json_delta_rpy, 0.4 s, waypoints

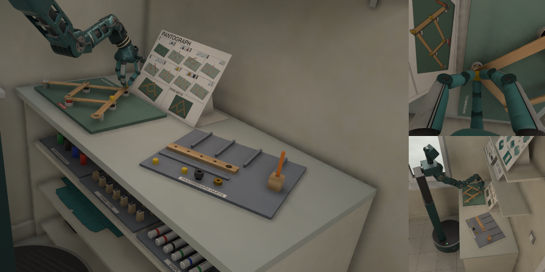R 632 54 849, 0 0 -100, -78 62 0, 10, tips 0 -13 151, 12 7 151, -12 7 151. Base. Camera -629 -916 1393, 82 38 -43, 47 -88 12

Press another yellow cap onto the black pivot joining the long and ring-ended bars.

{"arm": {"position": {"x": -2.9, "y": 2.0, "z": -15.0}, "rotation": {"roll": 0.0, "pitch": 0.1, "yaw": 0.0}, "grip": 0.20, "thumb": {"thumb_x": 0.0, "thumb_y": 29.6, "thumb_z": -20.9}, "index": {"index_x": -34.7, "index_y": -19.8, "index_z": -30.8}, "middle": {"middle_x": 35.5, "middle_y": -20.7, "middle_z": -32.6}}, "base": {"forward": -0.1, "left": 0.0, "turn_left": 0.0}}
